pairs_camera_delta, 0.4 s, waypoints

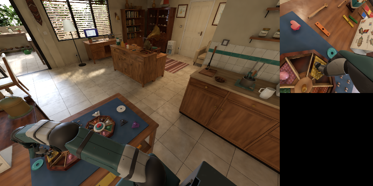R -583 383 671, 38 43 82, -72 69 -4, 0, tips 51 48 116, 20 44 119, 5 40 64. Base. Camera 1650, 0 -79 -61

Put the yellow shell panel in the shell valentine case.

position x=+0 y=+9 z=+5 rotation rx=-0.1 ry=+0.2 rz=+0.5 thumb thumb_x=-3 thumb_y=+1 thumb_z=+1 index index_x=+0 index_y=-1 index_z=-1 middle middle_x=+0 middle_y=-1 middle_z=+0 | base forward=+0 left=+0 turn_left=+0.0
